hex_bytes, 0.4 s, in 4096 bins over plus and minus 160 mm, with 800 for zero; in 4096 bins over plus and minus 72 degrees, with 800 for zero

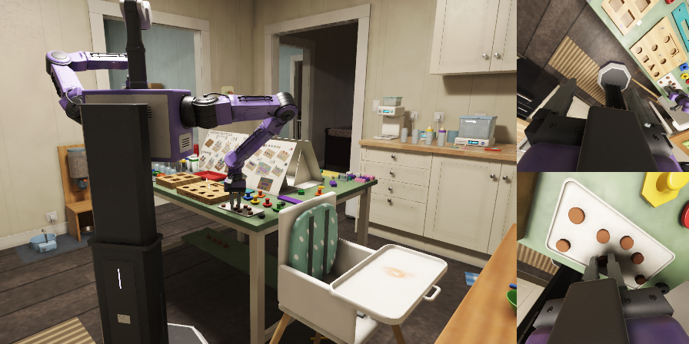R -105 482 1411, 0 100 0, 100 0 0, 19. L -595 44 1674, 0 100 0, 98 0 -18, 94. Base. Camera 504, 0 22 97, 100 0 0

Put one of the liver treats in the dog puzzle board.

81080073A800800800D47800800800800800800000800800800
